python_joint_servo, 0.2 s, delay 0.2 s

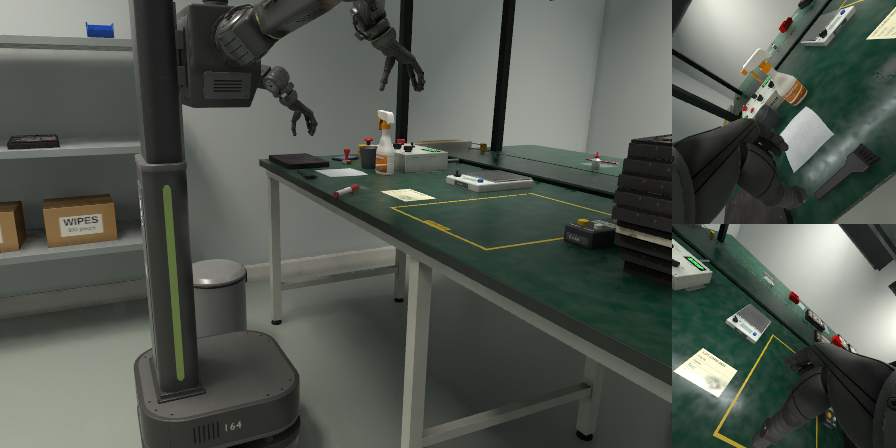R joints 132 57 -124 129 -108 69 -100, 476 -206 1065, 1 0 -100, 99 -11 0, 81, tips 13 -10 103, 18 89 104, 3 90 105, -11 90 102, -24 88 86. L joints 21 85 -40 138 36 -65 61, 404 314 901, 0 12 -99, -100 0 0, 49, tips 12 -8 105, 18 -70 106, 3 -71 105, -10 -71 102, -23 -73 92. Torso joints 712. Camera -255 -1441 1088, 39 88 -27, 91 -41 1
right.servo_j([2.305, 0.996, -2.159, 2.245, -1.893, 1.202, -1.746])
right.gripper.move(0.081)
right.move_thumb(0.013, -0.010, 0.103)
right.move_index(0.018, 0.089, 0.104)
right.move_middle(0.003, 0.090, 0.105)
right.move_ring(-0.011, 0.090, 0.102)
right.move_little(-0.024, 0.088, 0.086)
left.servo_j([0.358, 1.475, -0.704, 2.404, 0.628, -1.139, 1.058])
left.gripper.move(0.049)
left.move_thumb(0.012, -0.008, 0.105)
left.move_index(0.018, -0.070, 0.106)
left.move_middle(0.003, -0.071, 0.105)
left.move_ring(-0.010, -0.071, 0.102)
left.move_little(-0.023, -0.073, 0.092)
torso.move(0.712)

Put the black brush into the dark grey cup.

right.servo_j([2.471, 1.548, -2.246, 2.425, -1.943, 1.366, -2.082])
left.servo_j([0.309, 1.089, -0.893, 2.293, 0.213, -1.355, 1.058])
left.gripper.move(0.050)
